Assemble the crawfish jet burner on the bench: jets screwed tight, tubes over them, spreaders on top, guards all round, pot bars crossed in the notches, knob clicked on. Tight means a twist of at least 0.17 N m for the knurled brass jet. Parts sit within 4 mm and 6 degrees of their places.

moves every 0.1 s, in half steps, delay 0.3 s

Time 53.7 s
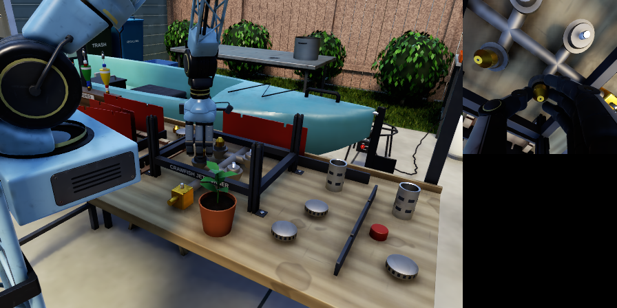C525 R477613499500600500499500400024t500477676i530516676m500524678r470516676e490446438

R502502501500550500500t500511497
R501500503500576500500
R502502501502596501500i500498500m500484495r500499500
R502502501502606501500
R504500501500608500500
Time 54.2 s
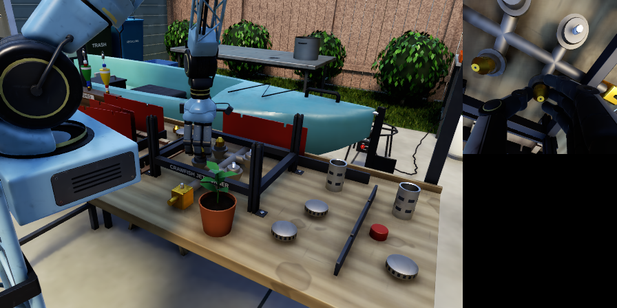C525 R477613499500600500467500406024t500477676i530514676m500524678r470515676e486444440

R504502501500606500500
R503502499500606500500
R501502498500606500500
R501502498500606500500
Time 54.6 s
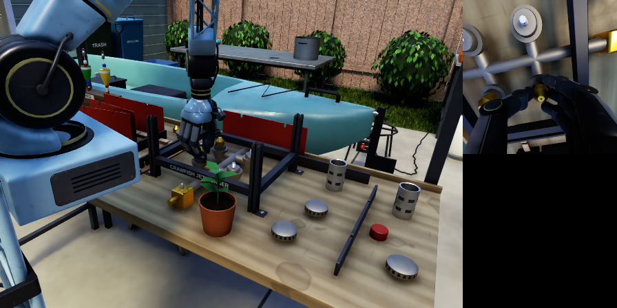C525 R478614499499600500410499457023t500478676i530513676m500525678r470514676e477441445

R501502498500606500500
R501502498498606499500
R499502497498606499500
R499502497500608500500e446496529
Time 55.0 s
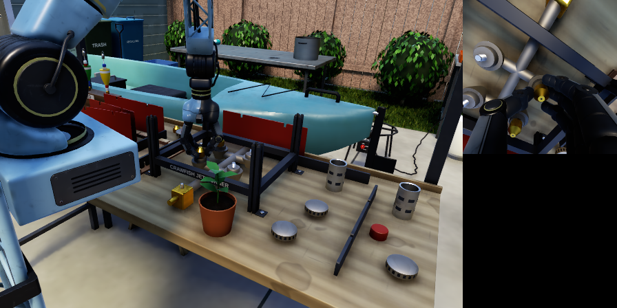C525 R478614498499600501403499524023t500478676i530513676m500525678r470514676e468438450

R499502497500608500500
R496502499498606499500
R496502499498606499500
R496502499498606499500
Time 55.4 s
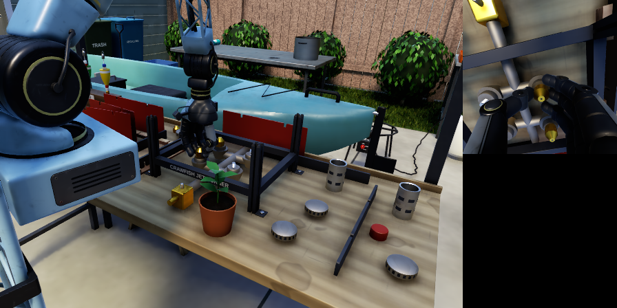C525 R477614498499600501449499586023t500478676i530513676m500525678r470514676e458437455

R496502499498606499500
R496502499499604502500
R496502500499604502500
R496502500497606501500
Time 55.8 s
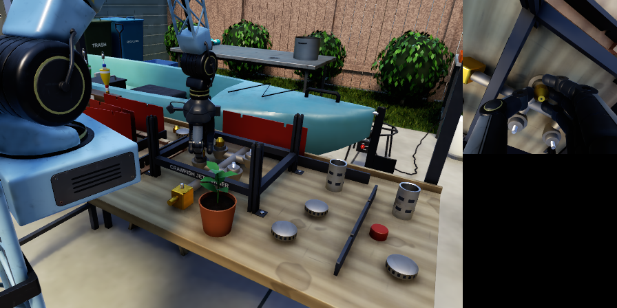C525 R477614498500600501526499597023t500478676i530513676m500525678r470514676e449437461

R496502500498606499500
R495502502500604500500
R497502503499604502500
R497502503499604502500
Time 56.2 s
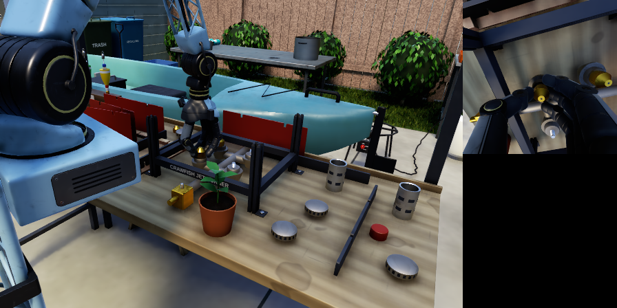C525 R476614498500600500587500550023t500478676i530513676m500525678r470514676e439439465

R497502503499604502500
R497502503499604502500e443522532
R499502504499604502500
R499502504499602502500
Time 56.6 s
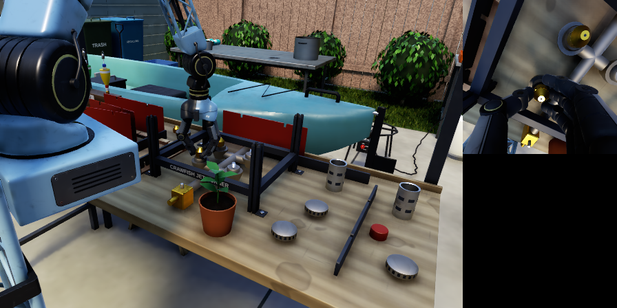C525 R476614499500600501597500474023t500479676i530513676m500525678r470514676e430441471

R499502502499598502500
R499502502499596502500
R499502502499594502500
R499502502499594502500e454530525
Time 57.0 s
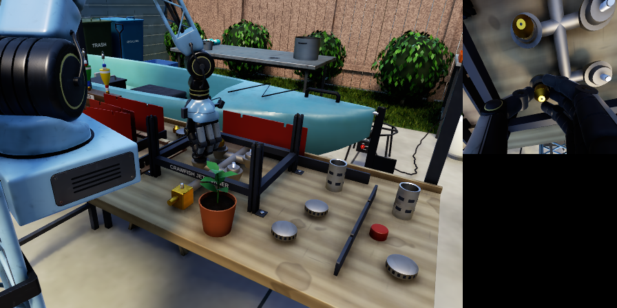C525 R477614499500600501551500414023t500479676i530513676m500525678r470514676e418446477

R499504502500594500500t500504498m500491498
R500504500500594500500t500501500m500499500
R500502500500592500500t500499500i500501500m500501500r500501500
R500502500499588502500
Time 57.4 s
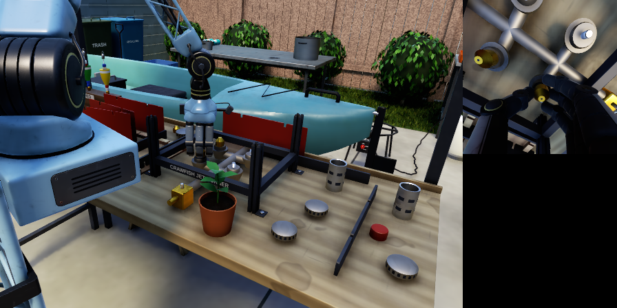C525 R478614499500600500482500402023t500479676i530513676m500526678r470514676e409452482

R501504498499586502500t500499500i500502500r500502500e467530519
R501502498500578500500t500498500i500502500m500501500r500502500
R501502498500564500500t500494500i500506501m500504500r500506501
R501502498500540500500t500491500i500513502m500509500r500511502
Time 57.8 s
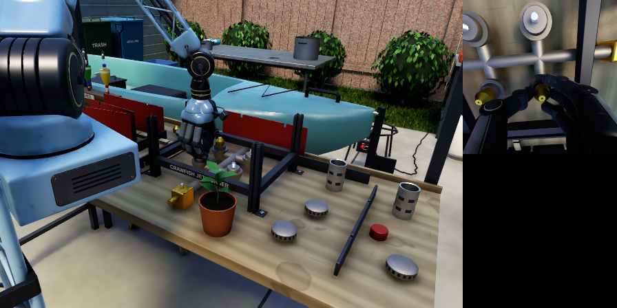C525 R478614499500600500424500435027t500477676i530513676m500528679r470515676e402458486

Rt500492500i500513502m500506500r500511502
Ri500510501m500502499r500509501
Rt500498500m500498500
R500500500500498500500m500497500
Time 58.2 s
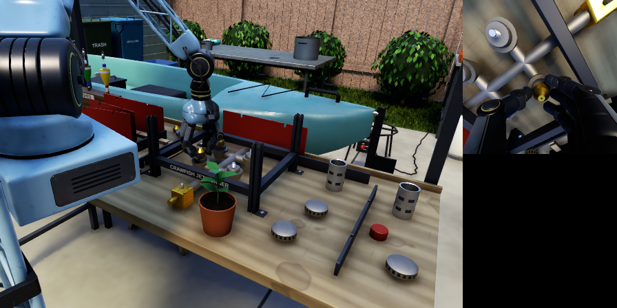C525 R478614499500600500405500469039t500471676i530522677m500533679r470523677e399460487

R500498500500480500500m500497500
R498498499500456500500m500497500e511488494
R498498499500434500500
R498500499500420500500
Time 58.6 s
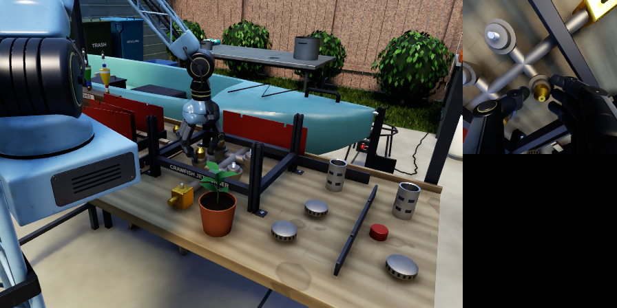C525 R478614499500600500406500467041t500468676i530529678m500532678r470529678e399460487

R498500499500412500500e532474484
R498500499502410501500
R496498499502410501500
R499498497501410498500e536474479
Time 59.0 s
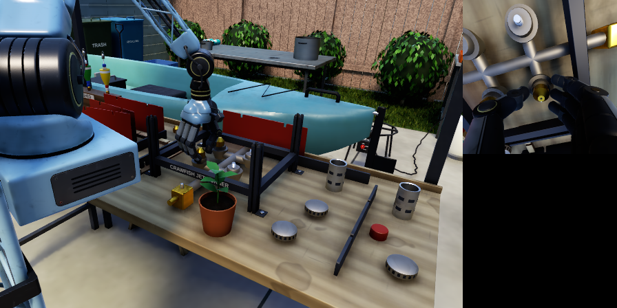C525 R478614499500600500434500425039t500468676i530529678m500530678r470529678e405455484

R501498498501408498500
R499500502500406500500
R500500500500406500500e542478480
R500498500502404501500
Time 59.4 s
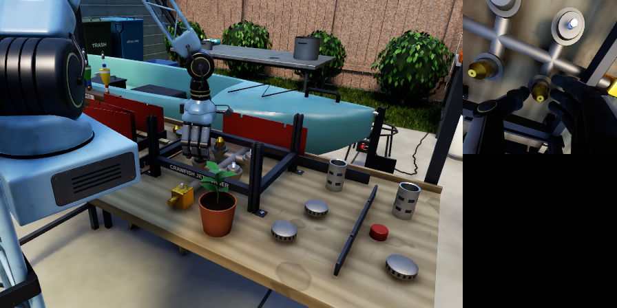C525 R477614499500600500496500400039t500468676i530529678m500530678r470529678e413449480

R498498499502400501500
R501498498500398500500
R501500498500396500500e543484478
R500500500502394501500
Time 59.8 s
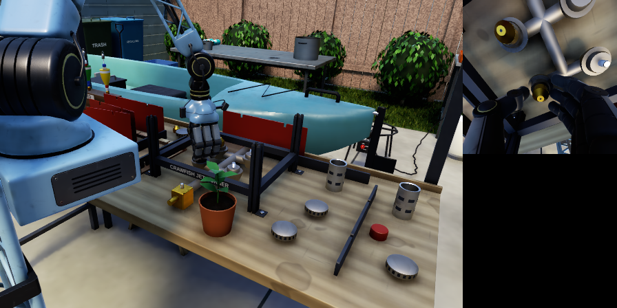C525 R477614499500600500563500422039t500468676i530529678m500530678r470529678e424444474

R500500500502394501500
R501498498501394498500
R501498498501394498500
R499500497500394500500
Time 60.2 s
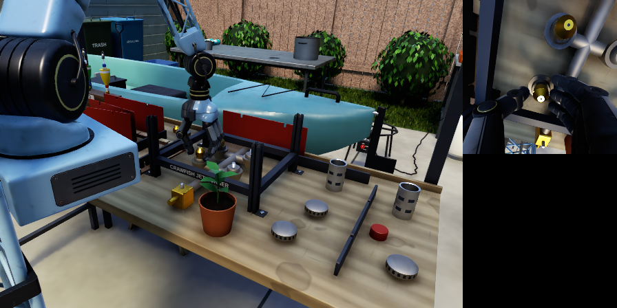C525 R477614499500600500600500490039t500468676i530529678m500530678r470529678e434441469

R503500499500394500500
R501500498500394500500
R500498500500394500500
R500500500500394500500
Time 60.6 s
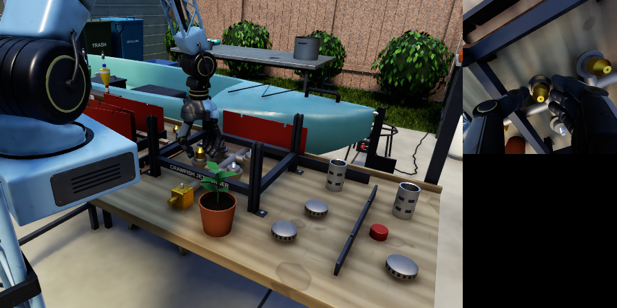C525 R477614498500600500576500565039t500468676i530529678m500530678r470529678e443438464

R503500499500394500500
R501500498500394500500e539500481
R500500500500394500500
R500500500500394500500
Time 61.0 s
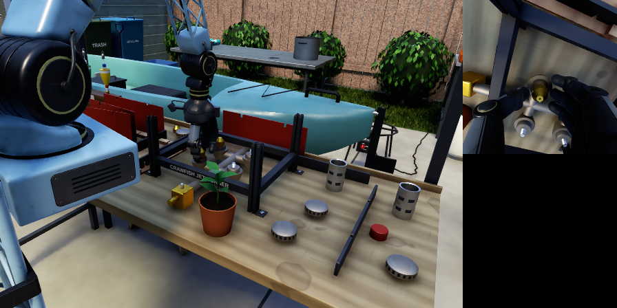C525 R477614498500600500506500600039t500468676i530529678m500530678r470529678e453438459

R503500499500394500500
R503500499500394500500
R500500500500394500500
R500500500500394500500e540506479
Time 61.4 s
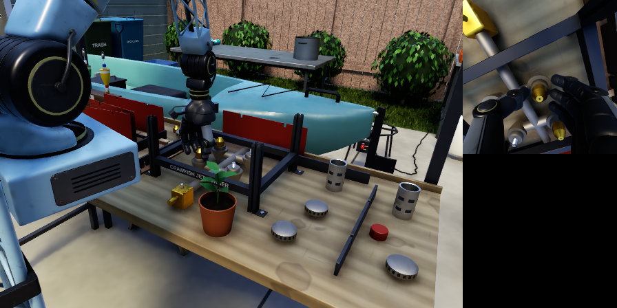C525 R477614498500600500432500574039t500468676i530529678m500530678r470529678e461438454

R502500501500394500500
R502498501500394500500t500504500i500498501m500496500r500498501
R500500500500396500500t500506500i500496501m500494500r500496501
R500500500500404500500i500495500r500495500
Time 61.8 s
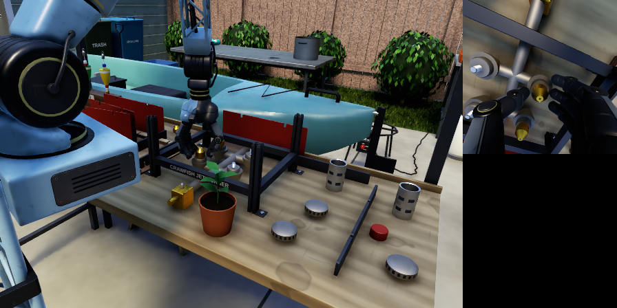C525 R477614498500600500400500502039t500468676i530529678m500530678r470529678e470439450

R500500500500422500500t500503499i500498499m500498499r500498499
R499500502500448500500t500507498i500496499m500496499r500496499
R500500500500476500500t500501500i500499500m500499500r500499500
Ri500501500r500501500
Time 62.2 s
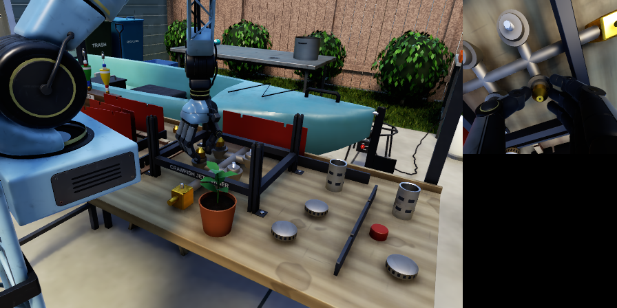C525 R477614499500600500425500434029t500473676i530526678m500525678r470526678e480442444

Rt500502500i500500499m500498500r500501500
Rt500505499i500498500m500496499r500498500
R500500500500512500500t500508497i500496499m500495498r500496499
R502500501500534500500t500512496i500495499m500493498r500494499
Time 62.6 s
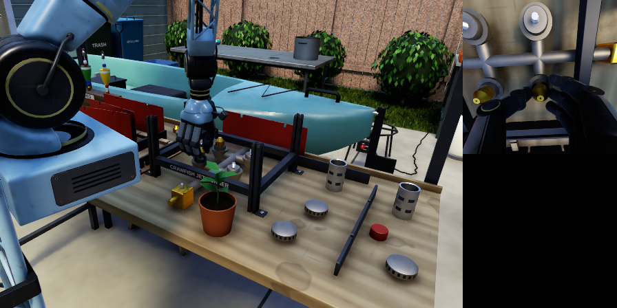C525 R477614499500600500437500422027t500475676i530524677m500525678r470525678e481442443

R502500501500562500500t500512495i500495498m500492497r500495498
R503500499502586501500t500512496i500495499m500490497r500495499
R503498497500602500500m500489497e452486525
R503498497500606500500m500488497
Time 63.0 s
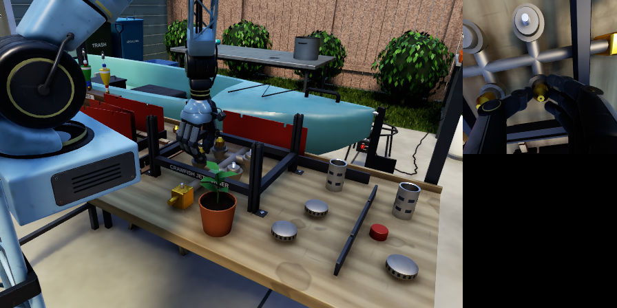C525 R478614499500600500420500440024t500478675i530520676m500525678r470520677e478441445

R501500496500606500500i500498500m500487497
R500498496500606500500r500499500
R500498496500606500500
R497500497500606500500
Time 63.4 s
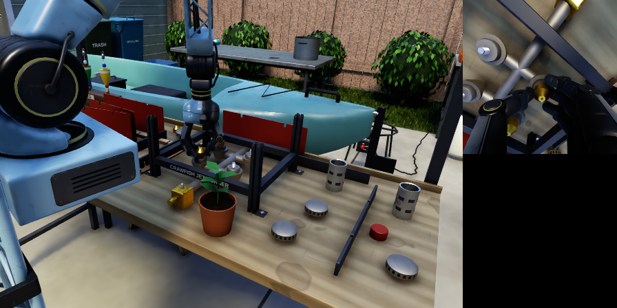C525 R478614498499600500403499524024t500479675i530516676m500526678r470517676e469439450

R497500497498606499500t500510497m500485496r500499500
R497500497498606499500
R494500498498606499500
R494500498500606500500e449500528
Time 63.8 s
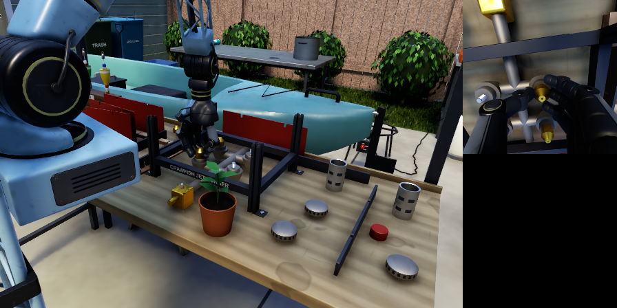C525 R478614498499600500449499586024t500479675i530515676m500526679r470516676e461438455

R496500499500606500500
R494500500498606499500
R496500500497606501500
R495500502499606502500
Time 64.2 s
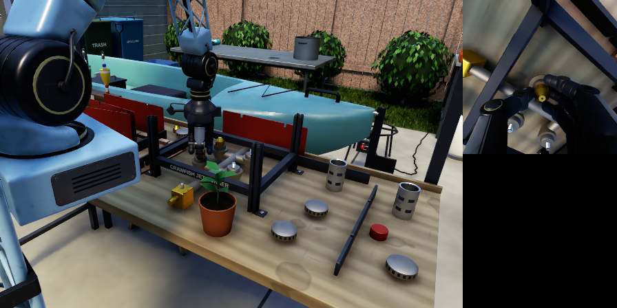C525 R477614497500600501517499599024t500479675i530515676m500526679r470515676e451437460

R495500502500606500500
R497500503498606499500
R496500505497606501500
R499500504499606502500t500511496i500499500m500484496r500499500
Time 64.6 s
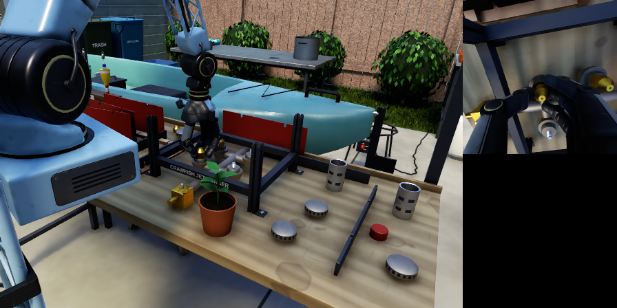C525 R476614498500600501588499548024t500479675i530515676m500527679r470515676e442438465

R499500504499606502500
R499500504499606502500e442520529
R500500504500606500500
R500500504500604500500
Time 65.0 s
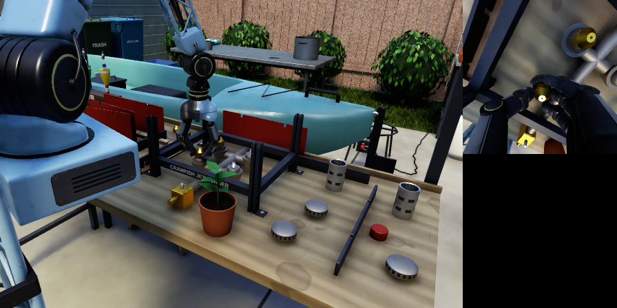C525 R476614499500600500595500470024t500480675i530515676m500527679r470515676e431441470

R501500503499602502500i500499500m500483495r500499500
R504500501499598502500
R504500501499596502500
R502500501500594500500
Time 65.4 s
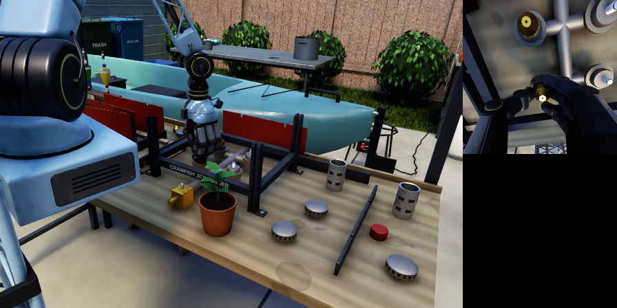C525 R477614499500600500555500416024t500480675i530514676m500527679r470514676e419446476

R502500501500594500500t500509497m500485496e457528524
R503500499500592500500t500504499m500493499
R503500499500590500500t500500499m500500501
R503502499500588500500t500499500i500501500m500501500r500501500
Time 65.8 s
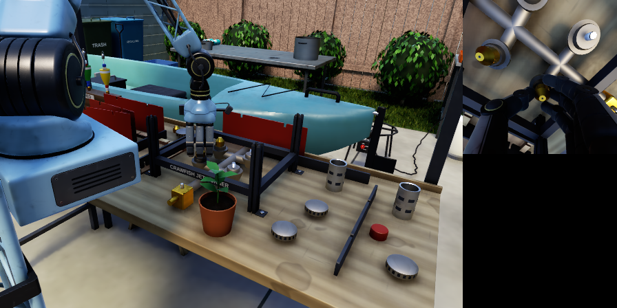C525 R477614500500600500487500401024t500480675i530514676m500527679r470514676e410452482

R503502497499588502500i500502500r500502500e468530518
R501502496499588502500t500499500m500501499
R501500496500576500500t500498499i500503500m500502499r500503500
R501500496500560500500t500493500i500508501m500506500r500508501
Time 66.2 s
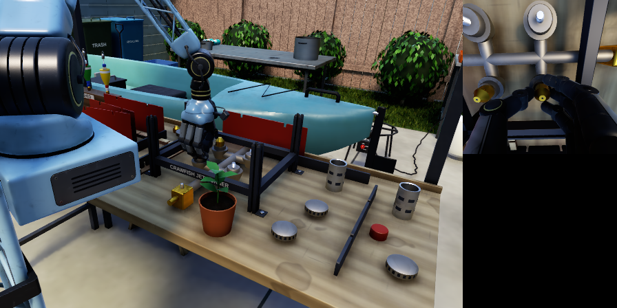C525 R478614499500600500428500431027t500478676i530514676m500529679r470514676e402457486

R501500496500536500500t500489500i500512502m500507500r500512502
Rt500490500i500511501m500503499r500511501
Rt500495500i500507501m500500499r500508501
Ri500504501m500497500
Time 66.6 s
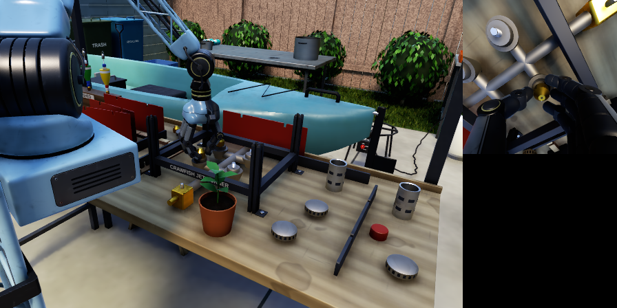C525 R478614499500600500405500469038t500472676i530522677m500533679r470522677e399461487

R500500500500494500500m500497500
R500500500500474500500t500501500m500497500e503496499
R498500499500450500500
R497500501500430500500
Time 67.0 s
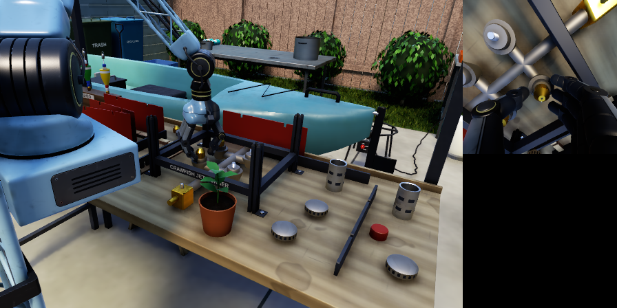C525 R478614499500600500405500468042t500467676i530529678m500532678r470529678e399461487

R498498499501418498500m500499500e527474485
R498498499503414499500
R496498499502412501500
R498498499500408500500e535476481
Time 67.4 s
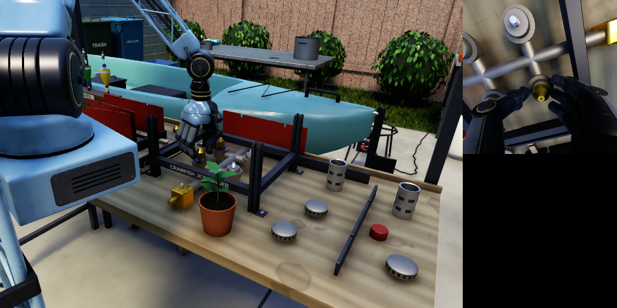C525 R478614499500600500431500428039t500468676i530529678m500531678r470529678e403457485

R500500500500408500500
R498500499500410500500
R500498500500408500500
R501498498503406499500e540476479
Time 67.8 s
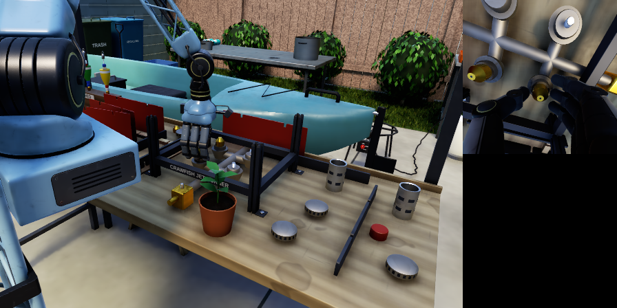C525 R477614499500600500492500400039t500468675i530529678m500530678r470530678e411451481

R500500500503404499500
R498500499500404500500
R500498500500402500500
R500498500500398500500
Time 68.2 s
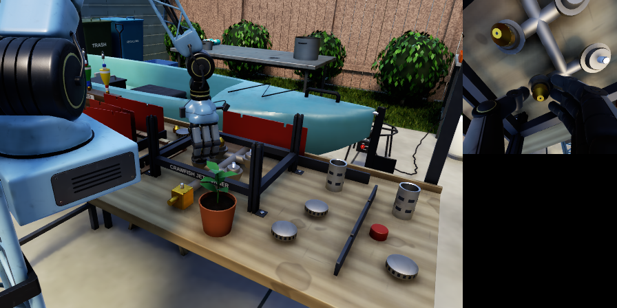C525 R477614499500600501558500419039t500468675i530529678m500530678r470530678e420446477

R499500497500396500500
R501500498500394500500
R501500498502392501500
R500498500502392501500
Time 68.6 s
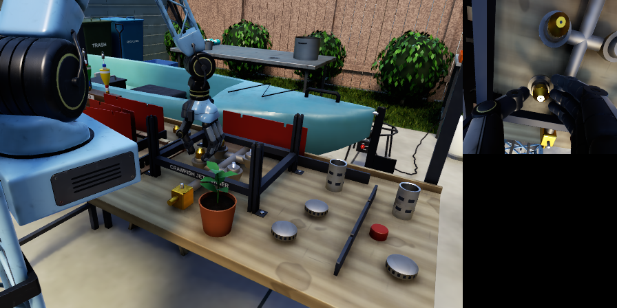C525 R477614499500600500600500491039t500468675i530529678m500530678r470530678e430442471

R501498498500392500500
R501500498500392500500
R500500500500392500500
R503498499500390500500
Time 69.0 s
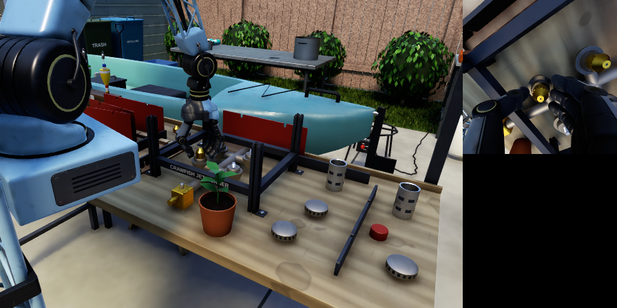C525 R477614498500600500581500559039t500468675i530529678m500530678r470530678e441439466

R501498498500390500500
R500500500500392500500e538498478
R503502499500392500500
R502500501500392500500
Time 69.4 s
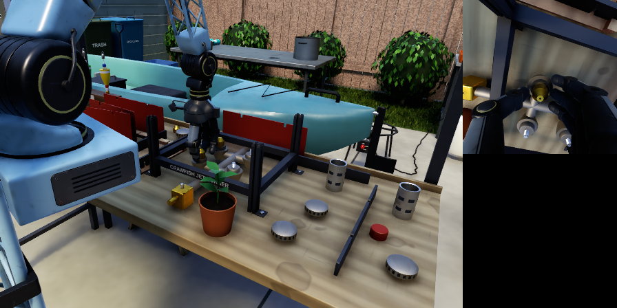C525 R477614498500600500512500599039t500468675i530529678m500530678r470530678e450438461

R500500500500392500500
R501500498500392500500
R501500498500392500500e543504478
R502500501500392500500
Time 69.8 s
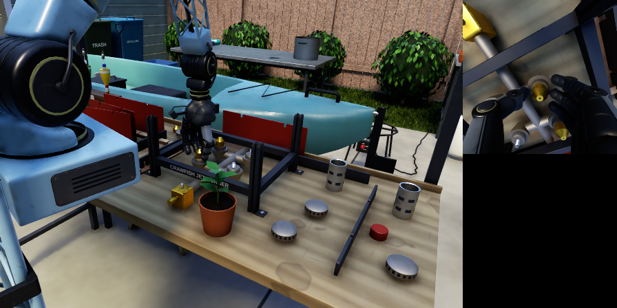C525 R477614498500600500436500576039t500468675i530529678m500530678r470530678e459438456

R502500501500392500500
R502500501500392500500
R500498500500392500500t500501500i500498500m500498500r500499500e544510474
R500500500500390500500t500504500i500495500m500495500r500496500
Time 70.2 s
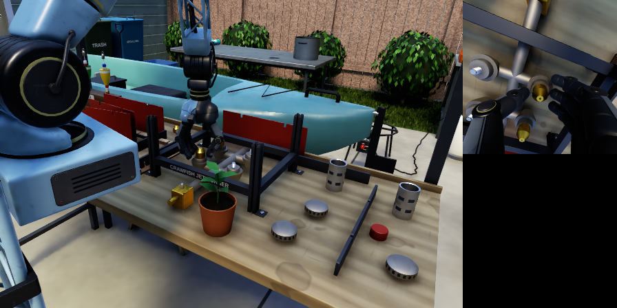C525 R477614498500600500400500505039t500468675i530529678m500530678r470530678e468439451

R500500500500396500500i500495500m500495500
R500500500500414500500t500504500m500496500r500496500
R500500500500438500500t500502500m500499500r500499500
R498500499499468502500t500508498i500496499m500495499r500496499
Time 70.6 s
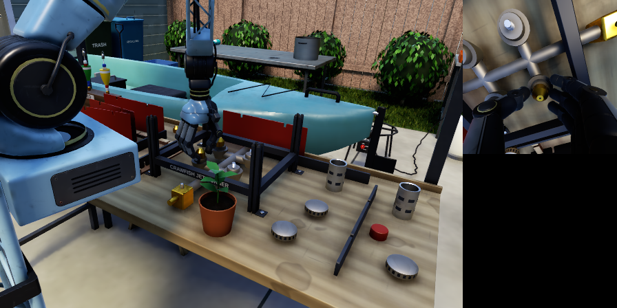C525 R477614499500600500427500431032t500470675i530526678m500526678r470527678e478441445

R500500500499490502500t500513496i500493498m500492498r500494499
Rt500510497i500494498m500494498r500495499
Rt500508498i500496499m500493498
R501500498502506501500t500509498i500497500m500491498r500497500
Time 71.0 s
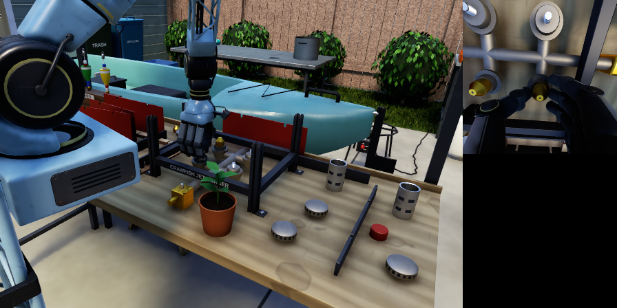C525 R477614499500600500451500413026t500475675i530521677m500525678r470523677e483443443

R503500499502528501500t500516494i500494498m500487496r500494498
R503500499500554500500t500521491i500492497m500484495r500492497e467488519
R503500499498582499500t500521492i500492498m500482495r500492498
R503498499500602500500t500520492r500495499
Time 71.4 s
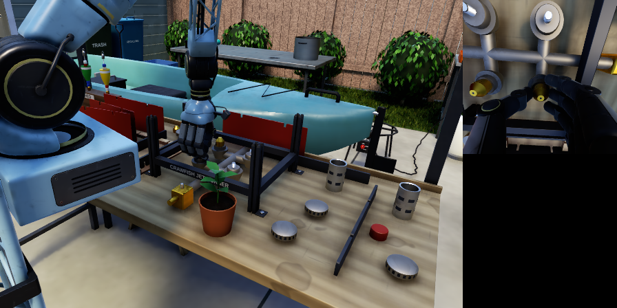C525 R477614499499600501439500421025t500477675i530514675m500525678r470517676e483443443

R503498497500610500500m500480494r500497499
R501500496500612500500t500520492i500498499m500478493r500498499
R501500496501612498500i500498500m500477493r500498500
R500498496501610498500
